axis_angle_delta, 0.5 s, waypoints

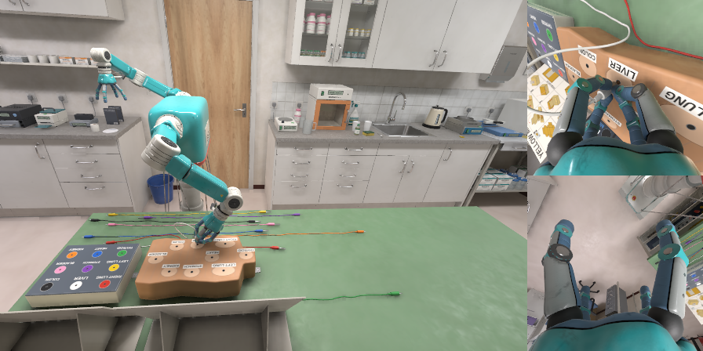R 398 -125 1336, -1 0 -100, 0 100 0, 126, tips 0 -73 123, 72 0 123, 0 72 123, -72 0 123. L -140 623 959, 60 11 -79, -42 -80 -42, 3, tips 0 2 120, 15 0 121, 0 -14 121, -5 0 122. Base. Camera -271 1355 1625, -12 -88 -47, -99 11 5

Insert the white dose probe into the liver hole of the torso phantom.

right position: 0.0 0.1 0.0; thumb: 0.0 0.0 0.0; middle: 0.0 0.0 0.0
left position: -0.2 -0.1 -1.9; rotation: -0.62 0.75 0.22 0.3; gripper: 0.0; thumb: 0.0 -2.7 -2.6; index: -3.9 0.1 -3.9; middle: 0.0 4.0 -4.0; ring: 4.0 0.0 -4.8
base: 0.0 0.0 0.0
